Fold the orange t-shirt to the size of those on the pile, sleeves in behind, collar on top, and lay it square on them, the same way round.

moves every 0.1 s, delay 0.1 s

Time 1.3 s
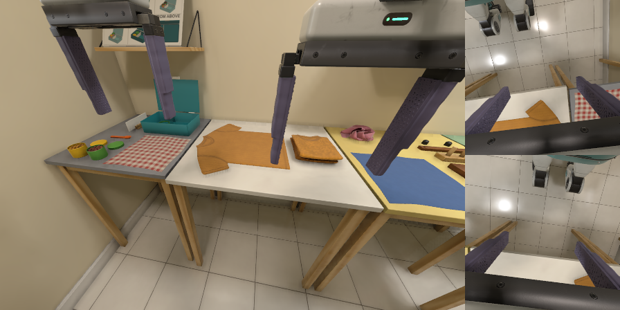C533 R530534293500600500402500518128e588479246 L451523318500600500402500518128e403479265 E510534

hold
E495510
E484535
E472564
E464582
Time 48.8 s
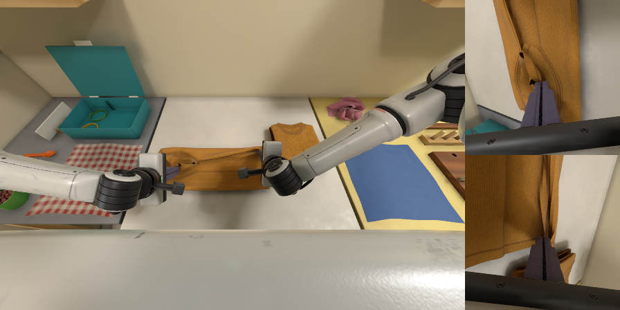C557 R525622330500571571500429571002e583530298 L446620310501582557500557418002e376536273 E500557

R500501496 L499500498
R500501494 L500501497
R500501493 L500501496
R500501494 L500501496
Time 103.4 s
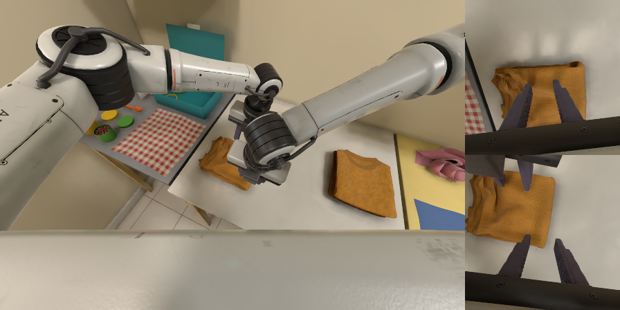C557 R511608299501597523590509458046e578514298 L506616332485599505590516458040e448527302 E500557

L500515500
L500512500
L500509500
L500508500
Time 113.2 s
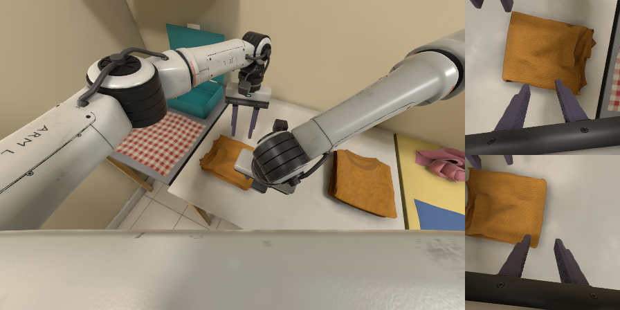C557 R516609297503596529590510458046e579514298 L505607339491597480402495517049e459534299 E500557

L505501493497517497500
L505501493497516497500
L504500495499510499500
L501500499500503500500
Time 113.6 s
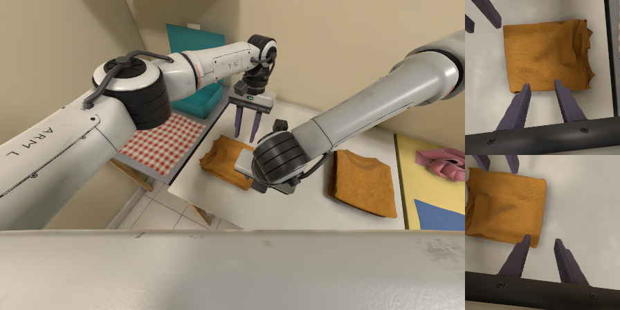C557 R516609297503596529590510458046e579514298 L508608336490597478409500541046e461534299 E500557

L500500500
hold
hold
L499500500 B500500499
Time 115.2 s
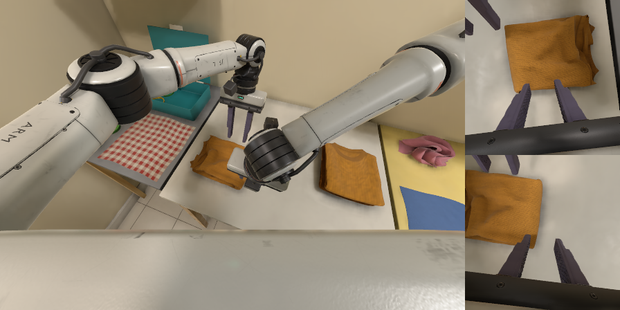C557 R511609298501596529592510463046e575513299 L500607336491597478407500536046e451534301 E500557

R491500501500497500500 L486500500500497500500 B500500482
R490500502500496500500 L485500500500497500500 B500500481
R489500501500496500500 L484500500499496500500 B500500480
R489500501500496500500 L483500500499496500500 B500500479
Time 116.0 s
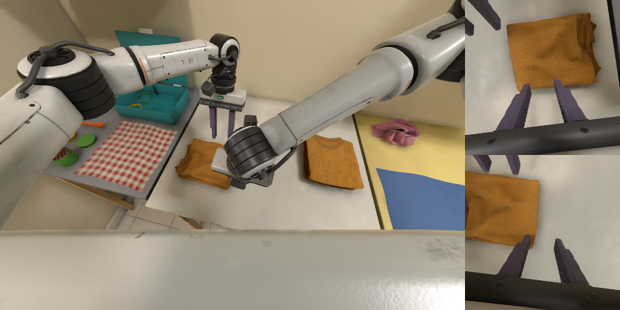C557 R501609299497596529596510474046e568514301 L486607336494597477403500526046e435533302 E500557

R486500500500495500500 L480500497500495500500 B500500477
R486500500500495500500e489499501 L480500497500495500500 B500500476
R487500500500495500500e487498500 L480500497500496500500 B500500476
R487500500501495500500 L480500496499495500500 B500500476
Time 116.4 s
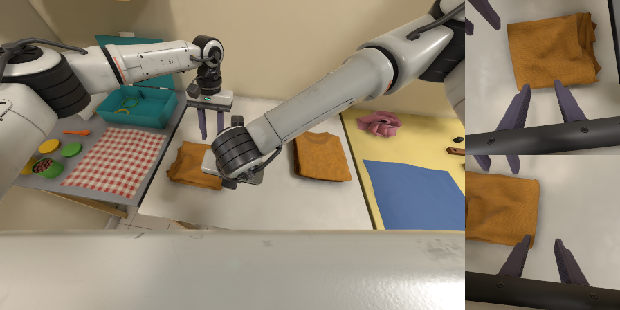C557 R495609299496596528598510481046e563515302 L477607335495597477402500519046e425532301 E500557

R486500499500495500500 L480500496499495500500 B500500476
R485500499500496500500 L480500496500495500500 B500500476
R485500499500496501500 L480500496500496500500 B500500477
R486500498500495501500 L480500495500496500500 B500500478
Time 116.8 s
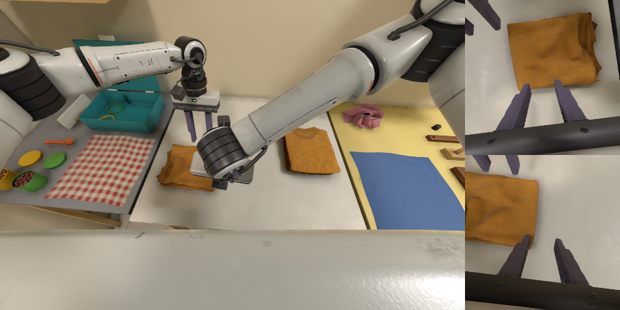C557 R488609298494596528599510488046e558515302 L468608333497597477401500511046e415531299 E500557

R486500498500495500500 L481500495500495500500 B500500478
R486500498500495500500 L482500495500495500500 B500500478
R488500498500496500500 L482500494499496500500 B500500479
R488500497500496500500 L483500494499496500500 B500500480
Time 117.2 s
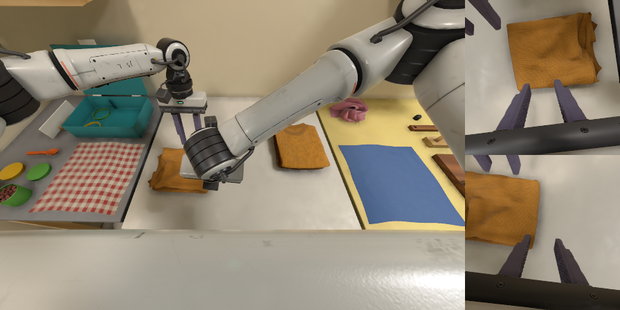C557 R482609297491596528599510496046e554516302 L460608331499597477400500504046e406531296 E500557

R488500498500496500500 L483500494500496500500 B500500481
R488500497500496500500 L484500494500496500500 B500500482
R489500497500496500500 L484500494500496500500 B500500483
R489500498500496500500 L485500494500496500500 B500500484
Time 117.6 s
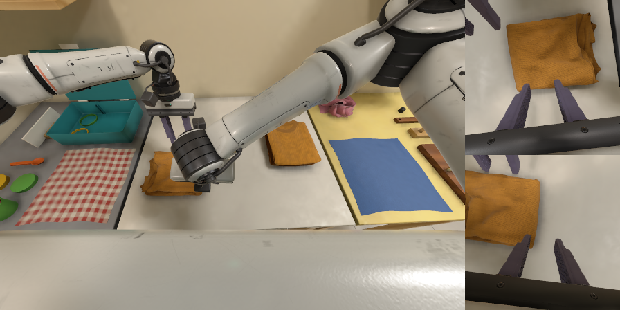C557 R477609296490596527599510502046e549517302 L452608328501597476400500498046e399531292 E500557

R490500498500497501500 L486500495500497500500 B500500485
R491500498500497501500 L488499495499497500500 B500500486
R492500498500497500500e491497498 L489499495499497500500 B500500488
R492500497500497500500e491497498 L489500495500497501500 B500500489
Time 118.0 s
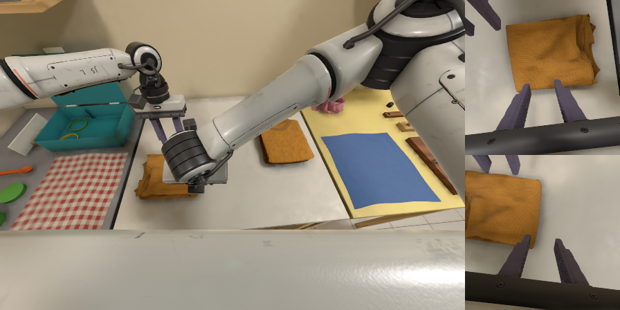C557 R473609295488596526599511507046e547517302 L446607326502597476400500493046e393531289 E500557

R492499498500497500500 L490501495500498501500 B500500490
R494500498500498500500 L491500496500498500500 B500500492
R495500498500498500500 L492500496500498500500 B500500494
R495500498 L493500497500498500500 B500500495
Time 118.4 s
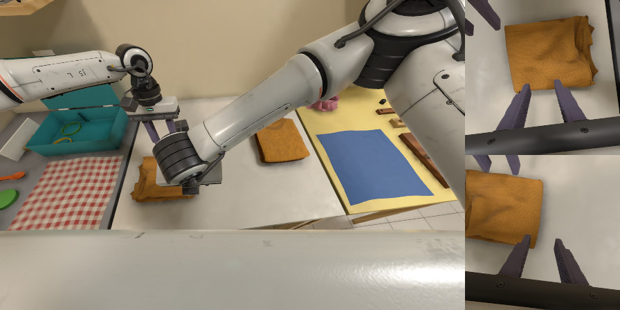C557 R470609294487596526599510511046e544517301 L442608324502597476401500489046e389531286 E500557

R496500499500499500500 L495500498 B500500497
R498500499500499500500 L497500498500499500500 B500500498
R498500499 L497500498
R498500499500499500500 L498500499
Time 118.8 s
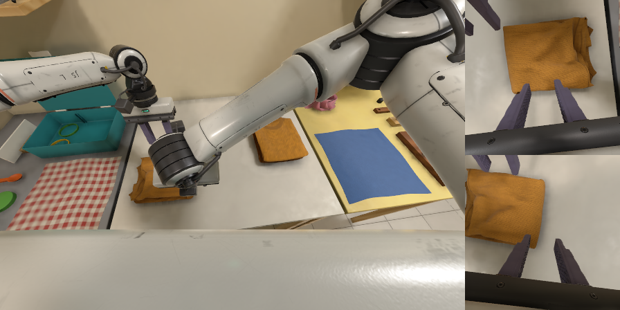C557 R468609294487596526599510512046e543517301 L440608323503597476401500487046e387531285 E500557

L498500499
R499500500
L500500500
hold
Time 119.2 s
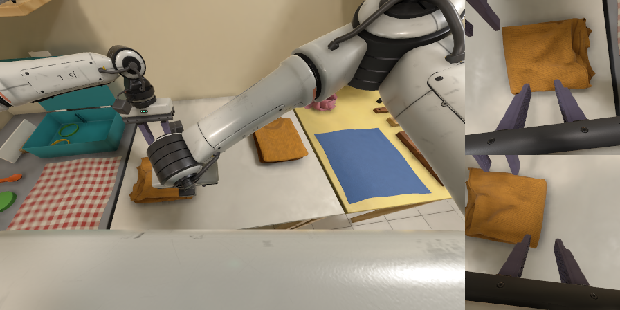C557 R467609293487596526599510513046e542517300 L439608322503597476401500487046e386531284 E500557

hold
L502500500
R499500500 L505500500
R498500500 L509500500500500501500
R497500499 L513500501
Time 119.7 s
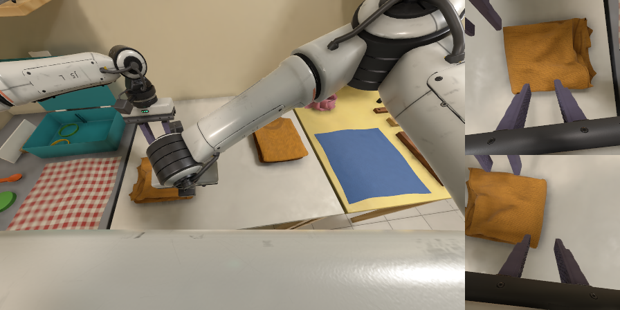C557 R467609293487596526599510513046e542517300 L440608322503597476401500487046e387531285 E500557

R496501499 L518501501500500501500
R496501499 L521502501499500502500
R496502500 L523503501
R496502500500500499500 L524504501500500502500
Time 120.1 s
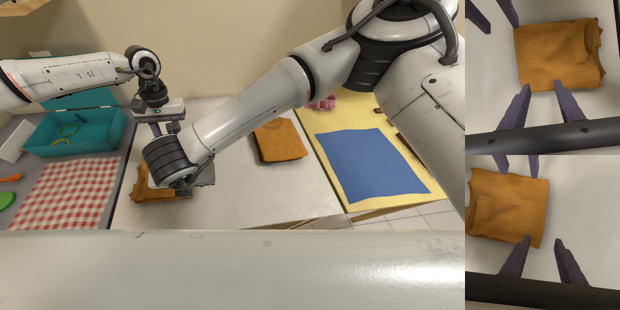C557 R466609293487596526599510513046e541518300 L448608323501597476401497487046e393531289 E500557

R497503499 L522505501500500502500
R497504499 L519506501500500502500
R498505500 L515507501500500503500
R499506500 L511508501
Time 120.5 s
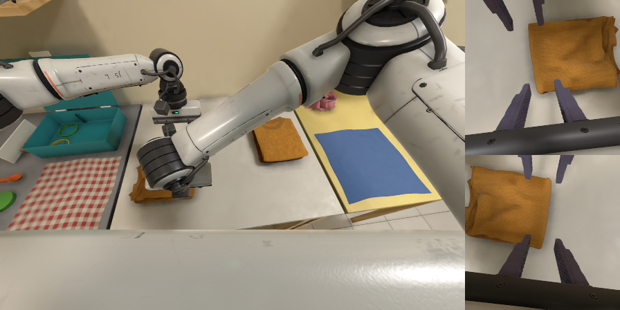C557 R464611293488596526599509513046e538519300 L458610323497597475401494487046e401532294 E500557

R501509500 L507510501500500501500
R502512500 L503512500
R501513500 L501514500
R501514500 L501514500
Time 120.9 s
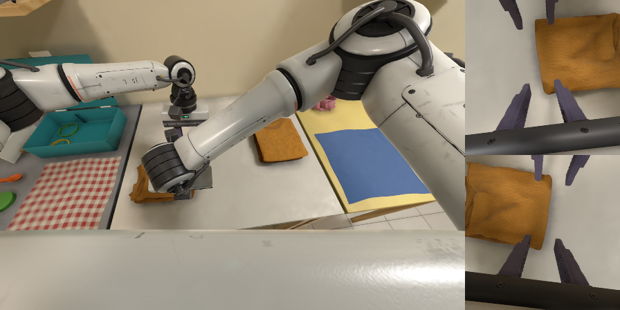C557 R464615293488596526599509513046e538521300 L461614323495597475401491487046e406535296 E500557

R499513500 L500513500500500500500
R498511500 L498511500
R497509500 L496509500
R495507500 L495508500
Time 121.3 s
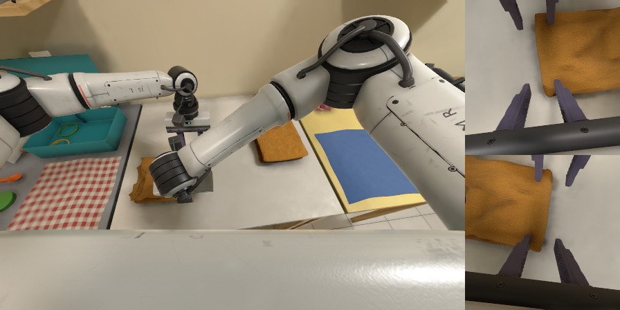C557 R464620293488596526599509513046e536524300 L461620323495597475401491487046e406538296 E500557

R495506499 L495507499
R495506499 L495505499
R496505500 L495505499
R496504499 L496505500
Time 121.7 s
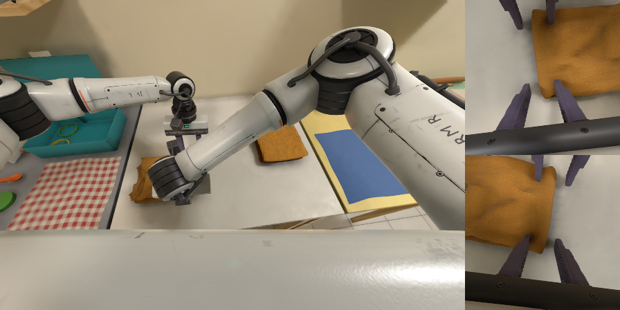C557 R462623293488596526599509513046e534527299 L459623323495597475401491487046e405539295 E500557

R497503499 L497503500
R498502500 L498502500
R499502500 L499502500
R499502500 L499502500
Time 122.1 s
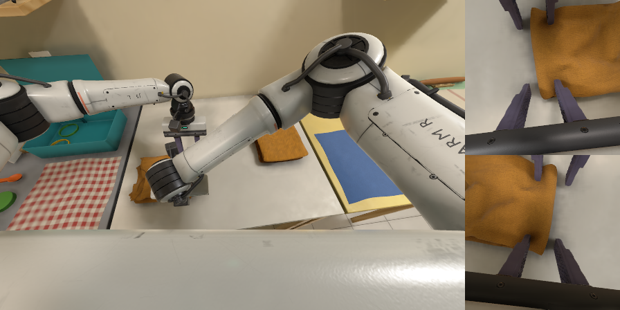C557 R461625293488596526599509513046e533528299 L458625323495597475401491487046e404539295 E500557

L499502500
hold
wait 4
R499501500500500499495 L499501500500500500495
R498501500500500499492 L498501500500500500492
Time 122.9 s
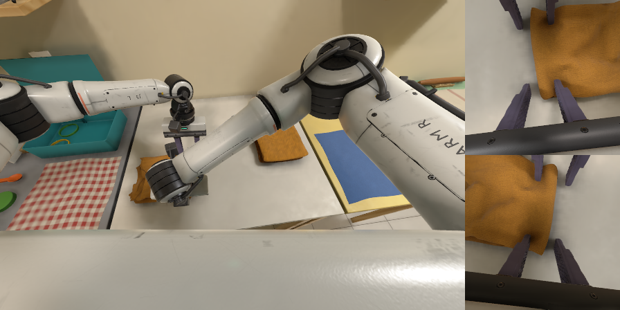C557 R460625292487596526599509513046e533528299 L457625323495597475401491487046e404540295 E500557

R498501500 L497501500
R499501500500500500495e499505500 L498501500500500500489
R499501500e500505500 L498501500
R499501500500501500497e500503500 L499501500500500499497
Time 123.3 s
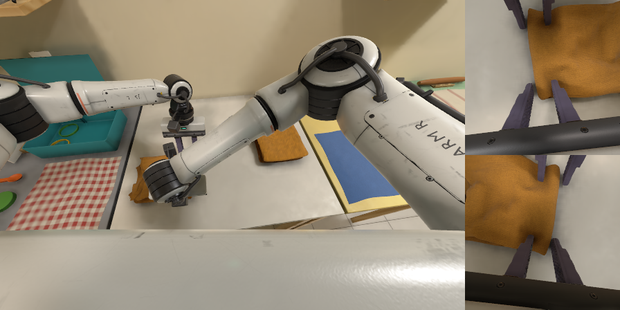C557 R460625292488596526599509513035e532529299 L456625323494597475401491487035e404539295 E500557

R499501500
R499501500500500500494 L500501500500501500496
R499501500 L499501500
R499501501500500500497 L499502499500500500496
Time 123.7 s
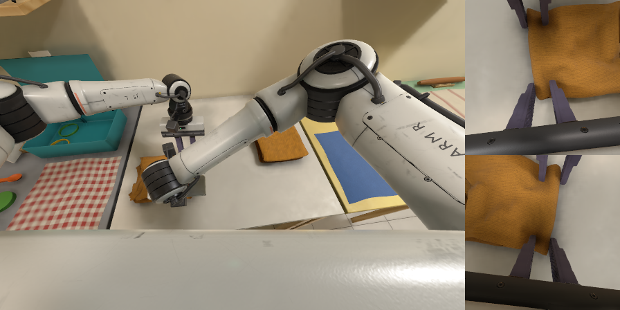C557 R459625292488596526599509512026e532530299 L456625323494597475401491487028e403539294 E500557

R498501500 L499501499
R498501500500500499497 L499501500500500499497
hold
R499501500500500500497 L499502499500500500496
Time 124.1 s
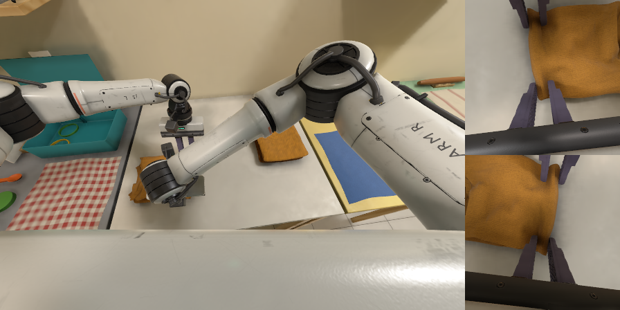C557 R458625292488596526599509512021e531530298 L455624323494597475401491487022e403539294 E500557

R498501500 L499502499500500500500
R498501500500500500496 L498501500500500500496
R498501500 L498501500
R498501500500500500496 L498502499500500500496
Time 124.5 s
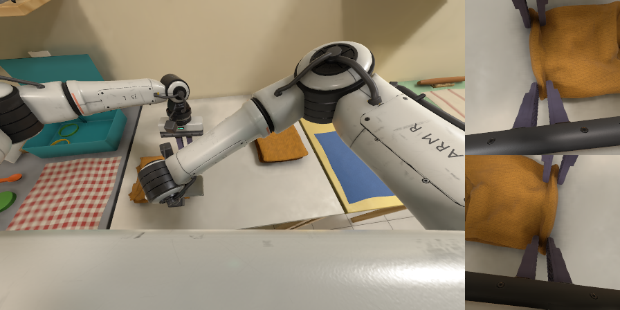C557 R458625292488596526599509512015e530530298 L455624323494597475401491487016e402539294 E500557

L498502499
R499501500500500500497 L498502500499500500496
R498501500 L498502500
L499502499
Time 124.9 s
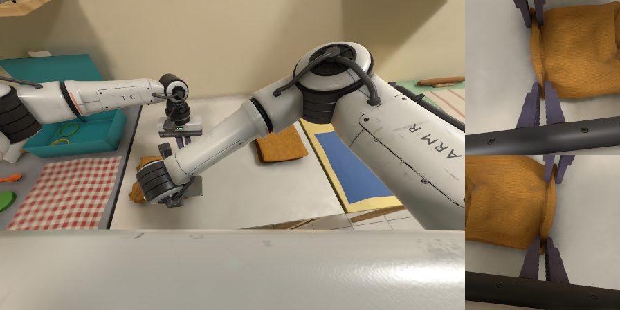C557 R457624292488596526599509513010e530530298 L454624323494597475401491487010e402539294 E500557

hold
hold
R499502501500500500497 L499502500500500500497
L499502500500500500505
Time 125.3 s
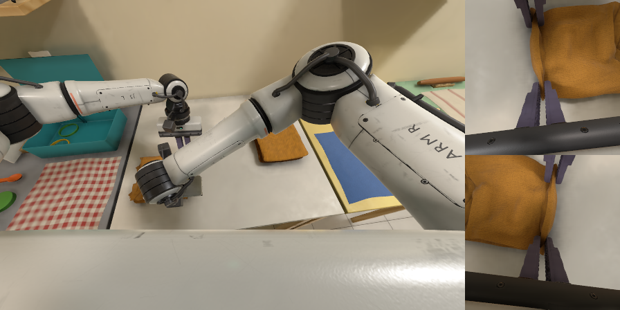C557 R457624292488596526599509513007e530530298 L454624323494597475401491487008e402539294 E500557

L499502500500500500508
R500501500500500500497 L499502499500500500504
hold
L500502500
L500502500500500500490
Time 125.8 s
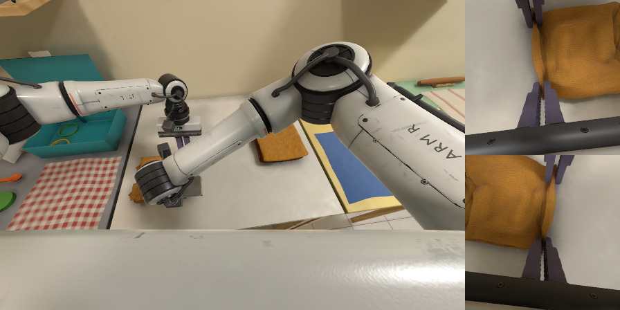C557 R457624292488596527599509513006e530530298 L454624323495597475401491487008e401539294 E500557

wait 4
L500502500
hold
hold
L500501500
R500499500 L500499500
R500496500 L499497500e499494500
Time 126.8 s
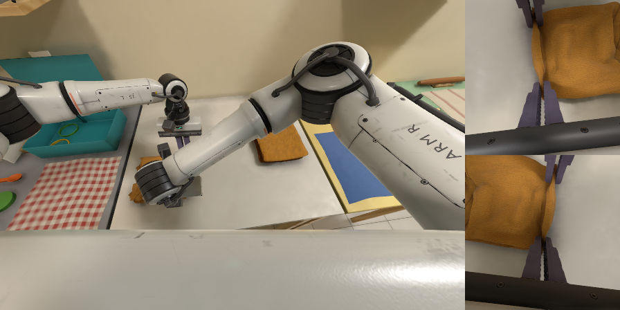C557 R457624292488596527599509513006e530530298 L454624323495597475401491487007e401539294 E500557

R499493501 L499494500500501499500
R498490500500501499500 L499489500
R498486500 L498485500
R498482500 L498482500500501500500
